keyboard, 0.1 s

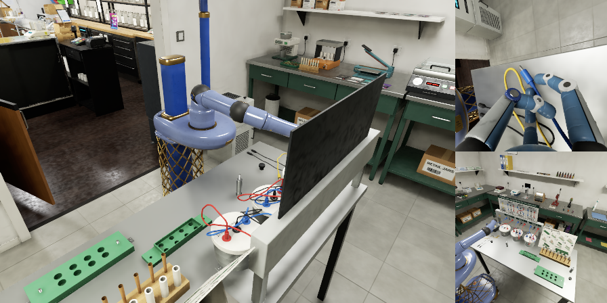R 360 778 1236, -5 81 59, 7 59 -80, 25, tips 0 29 103, 15 6 146, -15 7 145. Base. Camera 794, 1 51 86, 100 -2 0

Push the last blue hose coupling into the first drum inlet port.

> z2 index 0 2 0 middle 0 2 1
